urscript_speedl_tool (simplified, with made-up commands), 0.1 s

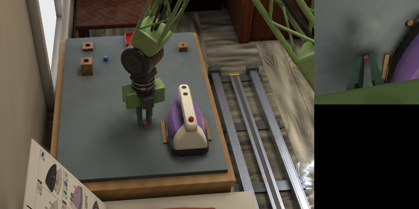R -42 1030 1117, 0 100 -1, 95 0 32, 16. Base. Camera 1054, 0 65 76, 100 0 0

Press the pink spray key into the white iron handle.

speedl(in_tool([-0.003, 0.011, -0.181, 0.00, 0.00, 0.00]), a=5)
rq_move(232)
set_base([0.000, 0.000, 0.00])
